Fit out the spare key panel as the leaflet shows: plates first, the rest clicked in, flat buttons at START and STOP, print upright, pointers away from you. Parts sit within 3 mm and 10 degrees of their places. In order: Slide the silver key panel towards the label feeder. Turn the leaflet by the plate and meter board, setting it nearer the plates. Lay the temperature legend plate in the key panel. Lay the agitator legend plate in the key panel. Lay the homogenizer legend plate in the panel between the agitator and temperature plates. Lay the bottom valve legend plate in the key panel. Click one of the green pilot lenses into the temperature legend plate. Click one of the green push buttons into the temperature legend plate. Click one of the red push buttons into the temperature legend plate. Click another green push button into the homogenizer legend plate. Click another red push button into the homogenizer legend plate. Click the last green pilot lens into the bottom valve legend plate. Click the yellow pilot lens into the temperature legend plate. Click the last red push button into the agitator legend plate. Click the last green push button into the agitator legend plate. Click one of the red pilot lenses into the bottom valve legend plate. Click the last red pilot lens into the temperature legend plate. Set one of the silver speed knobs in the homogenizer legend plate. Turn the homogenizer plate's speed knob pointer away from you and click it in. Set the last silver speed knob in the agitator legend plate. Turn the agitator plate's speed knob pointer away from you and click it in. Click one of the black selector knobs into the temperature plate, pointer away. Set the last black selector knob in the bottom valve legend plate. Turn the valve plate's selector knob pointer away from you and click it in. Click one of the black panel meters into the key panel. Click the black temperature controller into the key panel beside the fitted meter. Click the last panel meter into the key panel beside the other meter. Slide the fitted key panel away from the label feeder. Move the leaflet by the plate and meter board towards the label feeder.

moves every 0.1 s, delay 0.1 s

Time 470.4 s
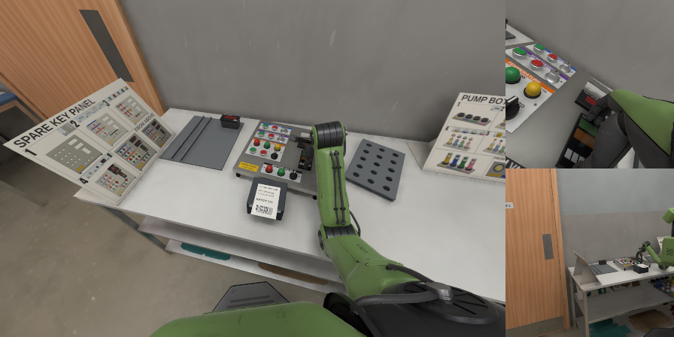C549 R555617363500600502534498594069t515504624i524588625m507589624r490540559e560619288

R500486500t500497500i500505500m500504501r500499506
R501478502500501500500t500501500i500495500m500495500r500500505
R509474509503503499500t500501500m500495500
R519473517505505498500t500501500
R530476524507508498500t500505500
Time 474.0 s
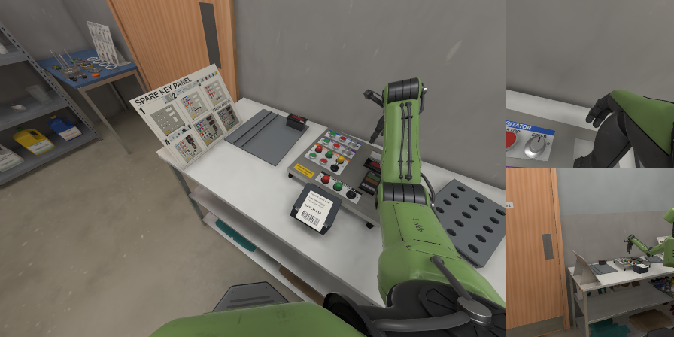C550 R621602375499600500589501546058t515510624i523583625m506584625r490540566e592589297

B495500585
B495500585
B495500584
B494500581
B495500578
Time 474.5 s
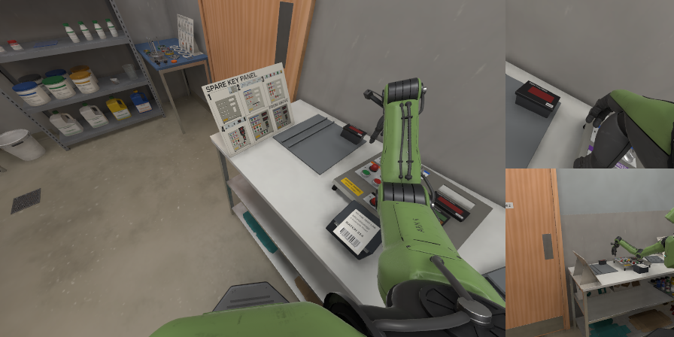C550 R621602375499600500589501546058t515510624i523583625m506584625r490540566e590589299

B495500574
B496500569
B496500563
R500499500 B496500556
B496500548
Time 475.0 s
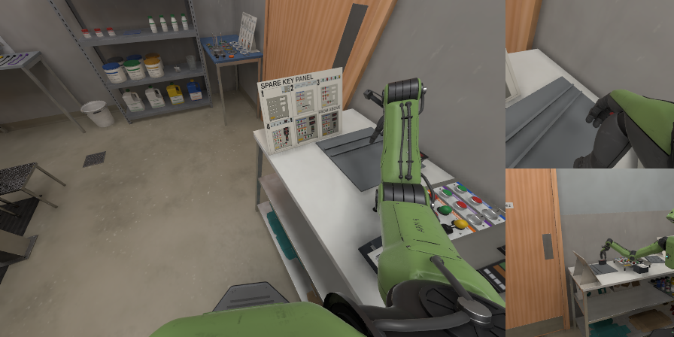C550 R621602375499600500589501546058t515510624i523583625m506584625r490540566e591589297

R501499499 B497500539
B498500531
B499500522
B499500512
R501500500 B502500504
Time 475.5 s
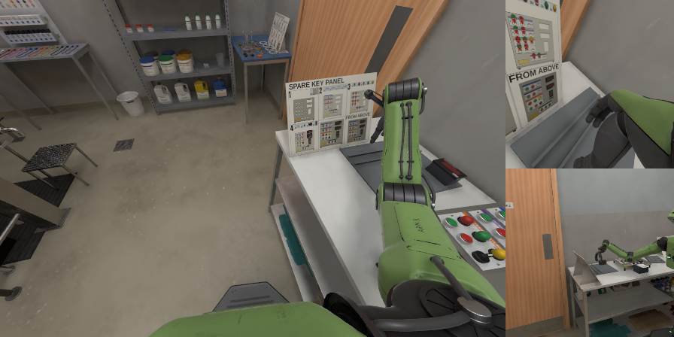C550 R621601374500600500589500546058t515510624i523583625m506584625r490540566e590589299

B513500500
B529500499
B544500499
B553500499
B554500499
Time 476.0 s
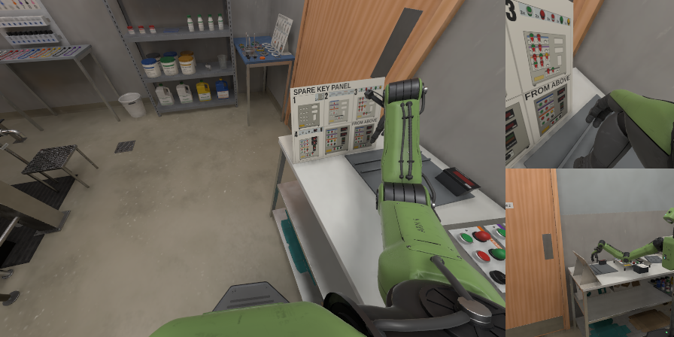C550 R622602375500600500589500546058t515510624i523583625m506584625r490540566e590589299

B548500499
R500498497 B536500499
B519500500
B505500495
B499500483
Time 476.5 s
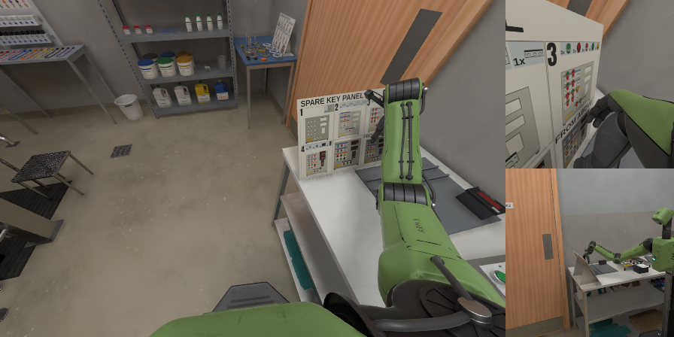C550 R622602374500600499589501546058t515510624i523583625m506584625r490540566e590589298

B499500466
R501500500 B500500450
R502501501 B500500439
B500500433
B500500432
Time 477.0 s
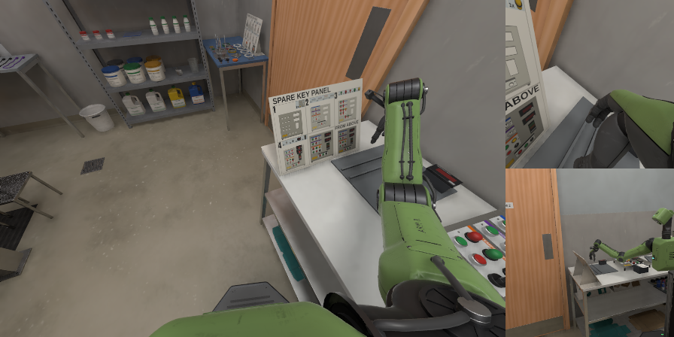C550 R622602374500600499589500546058t515510624i523583625m506584625r490540566e590589298

B500500435
B500500445
B501500458
R499500500 B501500476
R498500500
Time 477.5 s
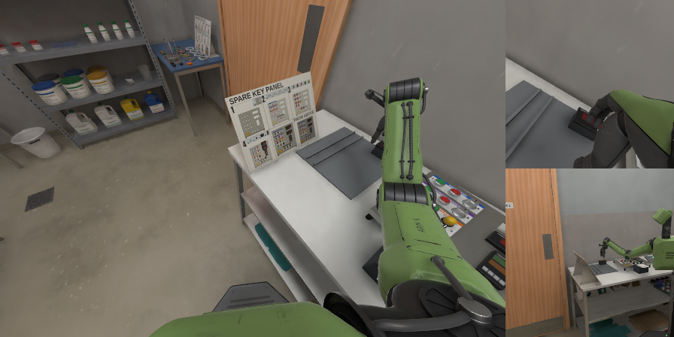C550 R622601374500600500589500546058t515510624i523583625m506584625r490540566e590589299

R497500501
hold
hold
hold
R507503504499499500500
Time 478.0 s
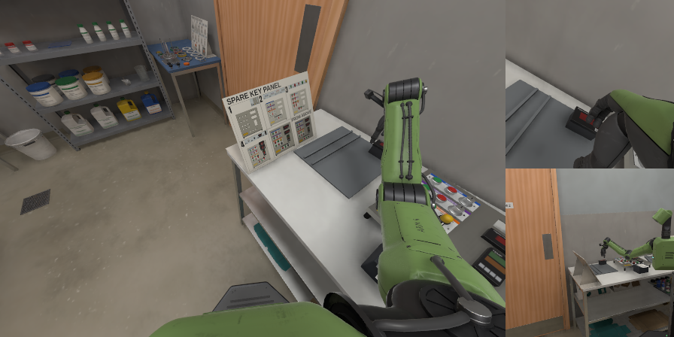C550 R621601375500600500589500546058t515510624i523583625m506584625r490540566e590589299

R514506508499498500500
R523508512499497500500
R528510514499496500500
R529512514500496500500
R528514512500496499500
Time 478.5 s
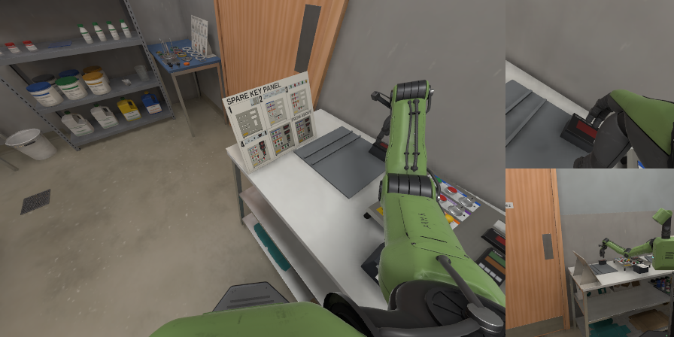C550 R632605380499600497586502551058t515510624i523583625m506584625r490540566e590584302

R525511509501496499500
R521509507501497499500
R514510505502498499500
R508512503
R503509501
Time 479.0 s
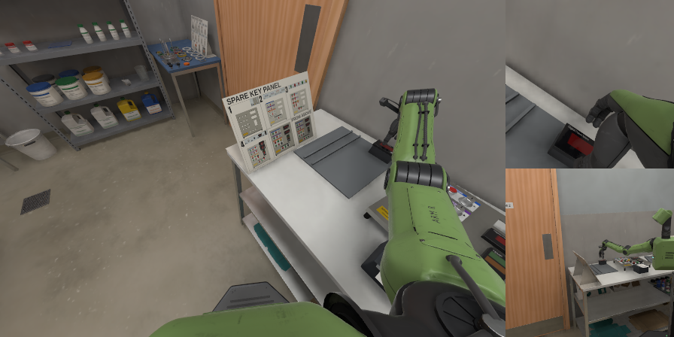C550 R643612384500600499583500555058t515510624i523583625m506584625r490540566e591577304

hold
hold
hold
R500502498499500500500
R500505497498499499500
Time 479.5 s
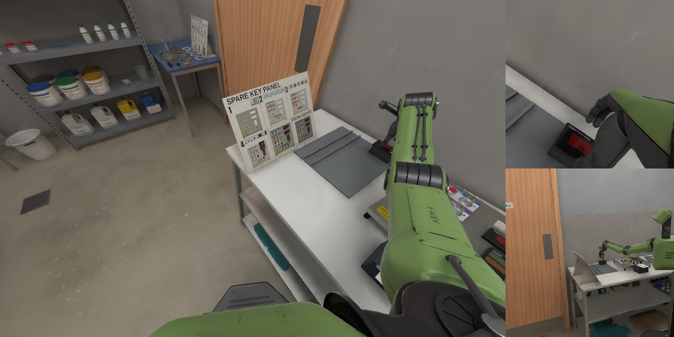C550 R643614384501600499583500555058t515510624i523583625m506584625r490540566e591577304

R501509497
R500512499
R500512500
R499511500t500504500i500495500m500496500
R500507500t500505500m500495500
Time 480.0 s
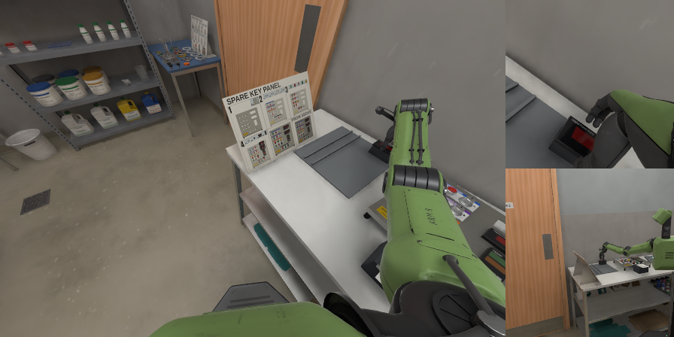C550 R643619383501600497583500556058t515510624i523583625m506583625r490540566e591579303

R500504500t500505500i500495500
Rt500504500i500495500m500495500
R499501500t500504500i500495500m500495500
Rt500504500i500501500m500495500
Rt500503500i500499500m500499500
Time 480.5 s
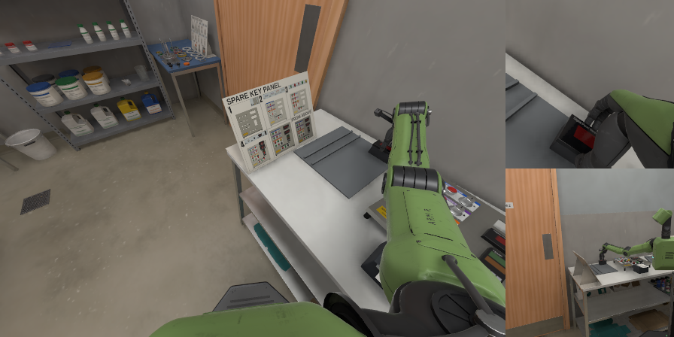C550 R643620383502600497583500556046t515516625i524576625m506576625r490540566e591580303

Rt501511499i500496500m500497499r500500498
Rt501518497i499491499m500493498r500500497
R500500500t501520496i499490499m500491498
R500498500t501521495i499489498m499489497r500500497
R500494500r500500497
